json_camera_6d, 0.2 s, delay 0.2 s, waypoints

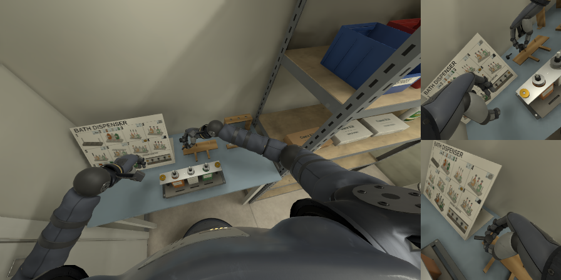R -121 27 744, -36 73 58, -59 -66 46, 13, tips 14 33 124, 24 62 125, 6 61 125, -10 43 56, -22 41 51. L -289 131 576, 0 58 82, 5 82 -58, 37, tips 15 -21 124, 24 -73 125, 6 -72 125, -10 -41 66, -21 -39 60. Base. Camera 764, 0 -57 -82
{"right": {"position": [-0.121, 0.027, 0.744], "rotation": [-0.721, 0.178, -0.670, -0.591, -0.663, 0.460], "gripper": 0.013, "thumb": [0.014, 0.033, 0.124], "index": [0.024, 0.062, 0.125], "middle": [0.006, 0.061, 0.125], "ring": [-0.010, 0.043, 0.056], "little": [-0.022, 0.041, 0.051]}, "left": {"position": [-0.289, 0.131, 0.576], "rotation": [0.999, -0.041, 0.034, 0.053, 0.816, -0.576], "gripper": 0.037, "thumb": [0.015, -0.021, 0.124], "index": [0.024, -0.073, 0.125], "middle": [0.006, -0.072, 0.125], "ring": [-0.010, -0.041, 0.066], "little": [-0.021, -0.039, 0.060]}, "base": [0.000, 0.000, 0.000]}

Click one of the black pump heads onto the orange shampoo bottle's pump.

{"right": {"position": [-0.142, 0.063, 0.667], "rotation": [-0.414, 0.387, -0.824, -0.886, -0.380, 0.267], "gripper": 0.000, "thumb": [0.018, 0.059, 0.113], "index": [0.022, 0.048, 0.120], "middle": [0.005, 0.048, 0.120], "ring": [-0.010, 0.043, 0.056], "little": [-0.021, 0.041, 0.052]}, "left": {"position": [-0.289, 0.132, 0.577], "rotation": [0.999, -0.041, 0.034, 0.053, 0.816, -0.576], "gripper": 0.037, "thumb": [0.015, -0.021, 0.124], "index": [0.024, -0.072, 0.125], "middle": [0.006, -0.072, 0.125], "ring": [-0.010, -0.041, 0.065], "little": [-0.021, -0.039, 0.060]}, "base": [0.000, 0.000, 0.000]}
